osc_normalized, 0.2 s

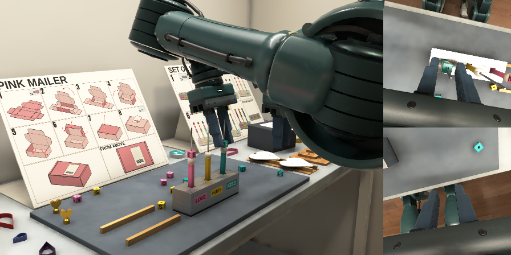R 348 -172 124, 0 0 -100, -2 -100 0, 25. L 423 -45 139, -34 1 -94, 2 100 0, 25. Base. Camera -101 686 370, 63 -75 -22, -76 -65 1

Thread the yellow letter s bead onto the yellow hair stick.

[0.011, 0.008, 0.219, 0.002, 0.019, 0.028, 0.55, 0.201, 0.014, 0.037, 0.000, 0.000, 0.000, 0.54, 0.000, 0.000, 0.000]
